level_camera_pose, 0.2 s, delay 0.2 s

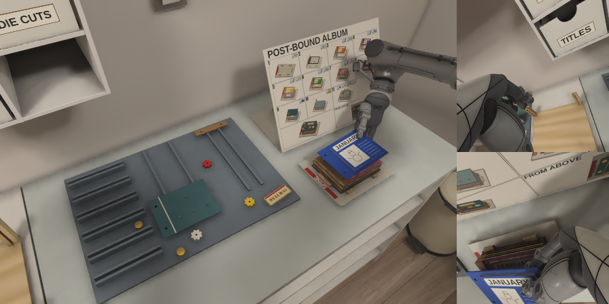R 366 613 617, -43 12 -90, 7 99 10, 0, tips 17 42 134, 26 58 136, 8 58 135, -11 57 131. L -395 307 127, 0 100 0, 81 0 -59, 104, tips 9 10 133, 25 -112 135, 7 -113 135, -11 -113 131. Base. Camera 1473, 0 74 67, 100 0 0
R591653404457512410507599510000t500500500i500500500m500500500r500500500 L401577282500600500581500441104t500500500i500500500m500500500r500500500 B500500500

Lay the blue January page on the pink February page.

R591653404458519411514598514000t505541477i494478489m498488494r500492496
